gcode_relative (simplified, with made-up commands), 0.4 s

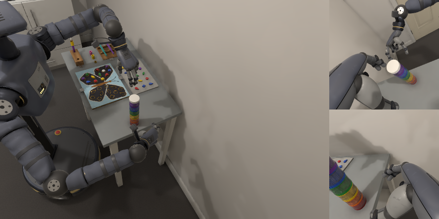R 600 -117 99, -34 68 -65, 89 45 0, 78, tips 15 0 124, 24 93 126, 7 93 125, -10 40 66, -21 39 59. L 501 43 290, 1 0 -100, -66 76 -1, 84, tips 15 3 124, 24 -96 126, 6 -96 126, -10 -40 66, -21 -40 59. Base. Camera 598 -685 1021, 9 60 -79, 99 0 11

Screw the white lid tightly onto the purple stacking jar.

T1 G91 G1 X0.9 Y-5.6 Z3.4 A0.1 B-0.4 C-0.5 S77.9
T2 G91 G1 X-3.4 Y5.2 Z2.1 A0.0 B0.0 C0.0 S84.3
T2 M100 (little) -0.5 1.0 0.6
